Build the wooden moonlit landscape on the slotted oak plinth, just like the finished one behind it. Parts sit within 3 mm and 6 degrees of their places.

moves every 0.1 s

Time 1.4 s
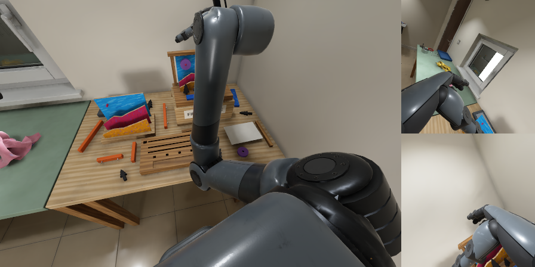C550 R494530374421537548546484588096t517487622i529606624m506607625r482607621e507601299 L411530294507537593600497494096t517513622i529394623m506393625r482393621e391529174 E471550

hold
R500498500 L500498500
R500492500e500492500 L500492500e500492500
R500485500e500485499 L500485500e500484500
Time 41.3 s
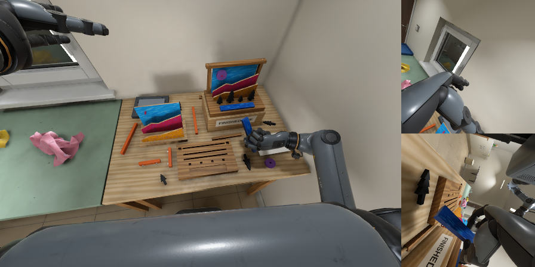C557 R551626332447534577416492446012t517527607i526565609m506545564r486543556e588612223 L445528328544537582588497454096t517513622i529394623m506393625r482393621e377526226 E496557

R477502486498482496500
R476502486497482495500
R476503486496482494500
R476504486496483493500
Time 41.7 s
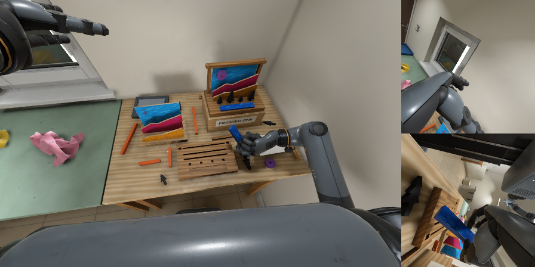C557 R539628324429542557436495424012t517527607i526565609m506545564r486543556e593611230 L445528328544537582589497454096t517513622i529394623m506393625r482393621e377526226 E496557

R477504487496484492500
R477503487497484491500
R477504487497485489500
R477505487497486488500
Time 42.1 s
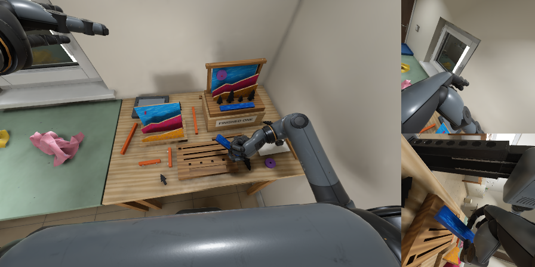C557 R529630317425555537455499411012t517527607i526565609m506545564r486543556e596610239 L445528328544537582589497454096t517513622i529394623m506393625r482393621e377526226 E496557

R477506487497486488500
R478507488498487487500
R479507488499487486500
R479508488500488486500
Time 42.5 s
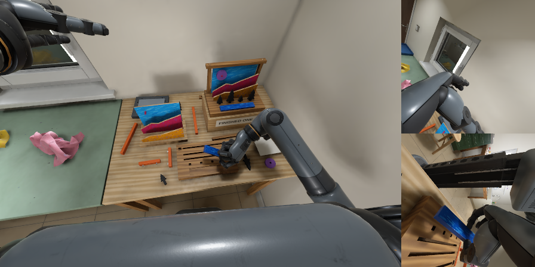C557 R521633312430568522472503404012t517527607i526565609m506545564r486543556e597609250 L445528328544537582589497454096t517513622i529394623m506393625r482393621e377526226 E496557

R479509488500488485500e499496530
R479511488501489485500e501493533
R480514488502490485500e496495530
R483514489502491487500e491498524
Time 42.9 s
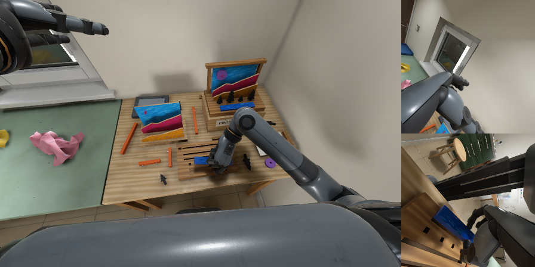C557 R511639306447584512492509401012t517527607i526565609m506545564r486543556e596607263 L445528328544537582589497454096t517513622i529394623m506393625r482393621e377526226 E496557

R485513491502492489500e492497523
R489511493502495491500e496495520
R493508496502497494500t501508498i499490495e498495514
R497505498e499497507
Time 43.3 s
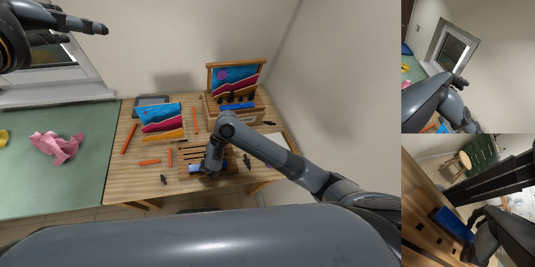C557 R507645303458590511502513401012t517527607i526565609m506545564r486543556e594605272 L445528328544537582589497454096t517513622i529394623m506393625r482393621e377526226 E496557

hold
hold
R500499499
hold
